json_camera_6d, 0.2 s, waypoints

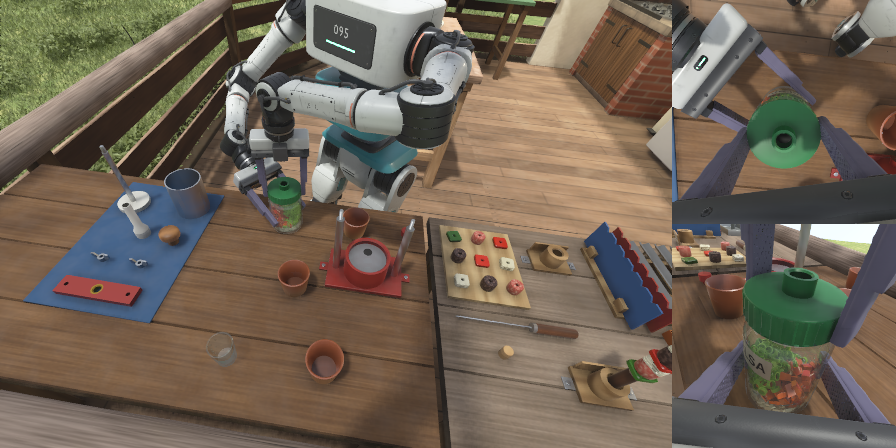R -135 -31 858, 62 78 -8, -70 50 -51, 88. L -135 -90 800, -6 67 74, 99 -5 12, 85. Base. Camera 670, 6 -67 -74
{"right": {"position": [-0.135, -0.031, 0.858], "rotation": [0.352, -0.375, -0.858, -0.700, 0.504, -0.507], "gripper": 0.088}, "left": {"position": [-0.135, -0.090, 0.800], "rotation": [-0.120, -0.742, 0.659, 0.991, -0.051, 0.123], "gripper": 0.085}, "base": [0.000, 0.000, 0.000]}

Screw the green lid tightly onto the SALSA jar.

{"right": {"position": [-0.135, -0.031, 0.858], "rotation": [0.352, -0.374, -0.858, -0.699, 0.504, -0.507], "gripper": 0.074}, "left": {"position": [-0.135, -0.088, 0.802], "rotation": [0.347, -0.683, 0.643, 0.936, 0.294, -0.192], "gripper": 0.071}, "base": [0.000, 0.000, 0.000]}
